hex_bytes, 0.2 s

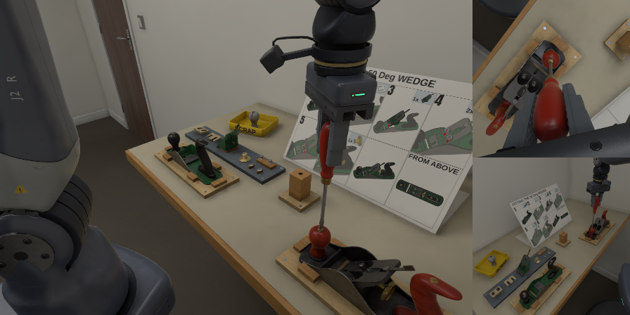R 124 223 376, 0 100 1, -13 -1 99, 28. Base. Camera 464, -3 51 86, 100 7 0

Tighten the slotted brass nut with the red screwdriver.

7FE8028018077FDC7EFCE800800800
